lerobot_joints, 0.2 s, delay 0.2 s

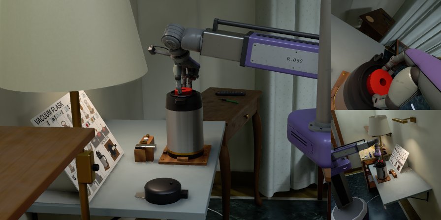R joints -61 99 109 -38 -99 89, 432 466 256, 1 1 -100, 84 -55 1, 52, tips 15 12 122, 24 79 123, 6 79 123, -8 28 65, -17 31 56. Torso joints 706. Base. Camera -1286 804 694, 95 -15 -28, -17 -99 -4
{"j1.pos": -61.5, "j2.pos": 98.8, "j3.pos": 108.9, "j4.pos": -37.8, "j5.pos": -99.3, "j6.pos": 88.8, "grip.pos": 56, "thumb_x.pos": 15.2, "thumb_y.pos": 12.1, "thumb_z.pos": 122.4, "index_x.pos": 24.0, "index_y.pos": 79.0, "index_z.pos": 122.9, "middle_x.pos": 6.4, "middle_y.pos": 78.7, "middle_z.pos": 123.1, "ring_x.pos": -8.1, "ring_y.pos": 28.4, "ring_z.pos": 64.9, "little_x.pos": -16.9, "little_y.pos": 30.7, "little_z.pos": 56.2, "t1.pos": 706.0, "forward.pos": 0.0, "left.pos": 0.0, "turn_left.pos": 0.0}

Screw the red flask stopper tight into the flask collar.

{"j1.pos": -61.1, "j2.pos": 98.0, "j3.pos": 154.2, "j4.pos": -36.4, "j5.pos": -112.2, "j6.pos": 106.2, "grip.pos": 39, "thumb_x.pos": 17.3, "thumb_y.pos": 26.1, "thumb_z.pos": 119.4, "index_x.pos": 22.9, "index_y.pos": 68.8, "index_z.pos": 122.1, "middle_x.pos": 6.3, "middle_y.pos": 66.5, "middle_z.pos": 120.2, "ring_x.pos": -8.2, "ring_y.pos": 28.5, "ring_z.pos": 63.6, "little_x.pos": -16.6, "little_y.pos": 30.7, "little_z.pos": 56.7, "t1.pos": 706.0, "forward.pos": 0.1, "left.pos": -0.2, "turn_left.pos": 0.0}
